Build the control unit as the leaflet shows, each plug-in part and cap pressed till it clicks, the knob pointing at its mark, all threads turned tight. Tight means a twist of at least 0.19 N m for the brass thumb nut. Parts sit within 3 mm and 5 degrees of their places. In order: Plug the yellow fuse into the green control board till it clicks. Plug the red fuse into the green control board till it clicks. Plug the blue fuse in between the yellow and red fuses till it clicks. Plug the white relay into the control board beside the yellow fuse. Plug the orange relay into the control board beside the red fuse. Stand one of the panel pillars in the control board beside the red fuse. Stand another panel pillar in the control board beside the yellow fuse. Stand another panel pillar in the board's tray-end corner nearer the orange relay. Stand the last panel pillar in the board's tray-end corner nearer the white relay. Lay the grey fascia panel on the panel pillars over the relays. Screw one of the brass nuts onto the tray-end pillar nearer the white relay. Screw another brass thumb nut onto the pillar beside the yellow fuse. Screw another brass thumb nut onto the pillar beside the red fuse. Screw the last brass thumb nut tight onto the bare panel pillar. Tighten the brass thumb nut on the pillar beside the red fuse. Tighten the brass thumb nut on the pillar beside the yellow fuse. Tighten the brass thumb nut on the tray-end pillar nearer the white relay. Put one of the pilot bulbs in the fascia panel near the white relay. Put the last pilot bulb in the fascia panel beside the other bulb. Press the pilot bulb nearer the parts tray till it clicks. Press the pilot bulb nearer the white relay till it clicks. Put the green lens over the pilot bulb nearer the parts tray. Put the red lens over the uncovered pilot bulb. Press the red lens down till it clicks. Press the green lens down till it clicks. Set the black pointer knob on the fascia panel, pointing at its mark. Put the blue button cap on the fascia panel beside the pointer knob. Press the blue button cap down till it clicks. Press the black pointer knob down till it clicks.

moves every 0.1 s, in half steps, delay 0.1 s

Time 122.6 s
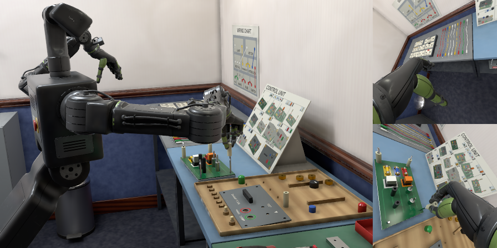C514 R532609614504600505549494587006t515536624i523554626m506559625r490543556l478542551e509566514 L413562716500600500430500429096t515512623i521394624m504394625r487393622l472396602e337561689

hold
hold
R502498500498500500500
R504496501
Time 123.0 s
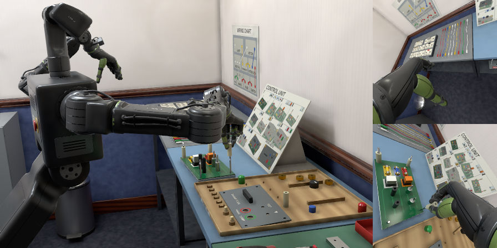C514 R532609614504600505549494587006t515536624i523554625m506559625r490543556l478542551e509566514 L413562716500600500430500429096t515512623i521394624m504394625r487393622l472396602e337561689

R504496501498500500500
R502498498t499510496m500492496
R498502498
R498508498
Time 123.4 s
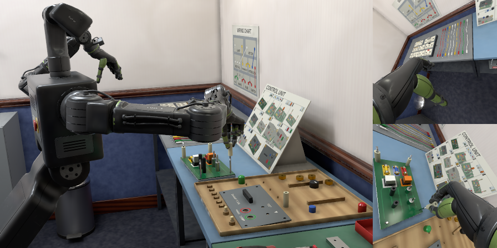C514 R533609614504600503549495587006t515536624i523554625m506559625r490543556l478542551e509565515 L413562716500600500430500429096t515512623i521394624m504394625r487393622l472396602e337561689

R498510498
R500510498
hold
hold
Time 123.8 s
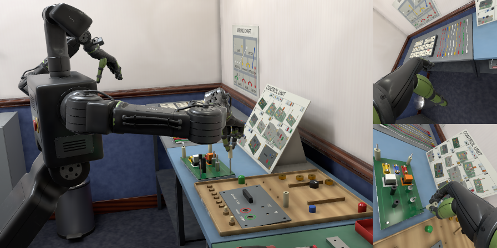C514 R533612614504600503549495587006t515535624i523553625m506559625r490543556l478542551e509567515 L413562716500600500430500429096t515512623i521394624m504394625r487393622l472396602e337561689

hold
R498506498
R498516498
R498532498
R500542498
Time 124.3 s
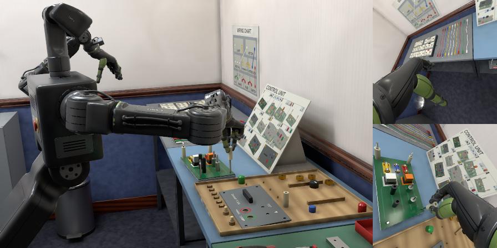C514 R533613614504600503549495587006t515535624i523553625m506559625r490543556l478542551e509568515 L413562716500600500430500429096t515512623i521394624m504394625r487393622l472396602e337561689

R500550500
R500546500
R500534500
R500522498t500509498i500499499m500494498
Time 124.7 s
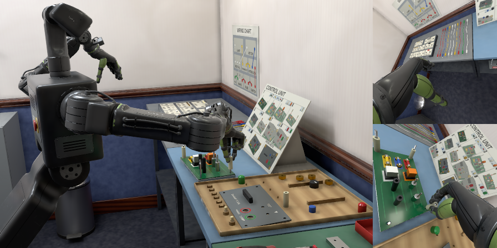C514 R533623615504600503549495587006t514535624i523553625m506559625r490543556l478542551e508573516 L413562716500600500430500429096t515512623i521394624m504394625r487393622l472396602e337561689

R500510498t500503499i500500499m500498499
Rt500499500i500501500m500501500
Rt500497500i500503501m500503500
Rt500495500i500505501m500505500
